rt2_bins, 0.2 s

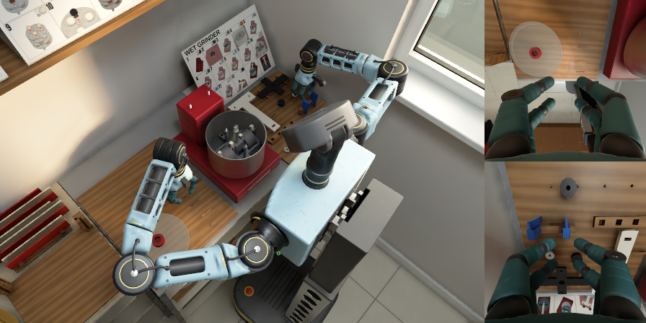R 377 -508 121, 0 1 -100, 9 100 1, 24, tips 19 -20 131, 19 20 131, -19 20 131, -19 -20 131. L 376 187 279, 0 0 -100, -9 -100 0, 31, tips 19 24 131, 19 -23 131, -19 -23 131, -19 23 131. Base. Camera -90 482 1311, 32 -41 -85, -78 -63 1

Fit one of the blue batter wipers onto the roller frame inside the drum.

0 126 128 116 128 128 126 205 128 129 128 128 127 128 128 126 128 128 130 128 128 128 128 128 128 128 185 128 128 128 128 128 128 128 128 128 128 128 128 128 128 128
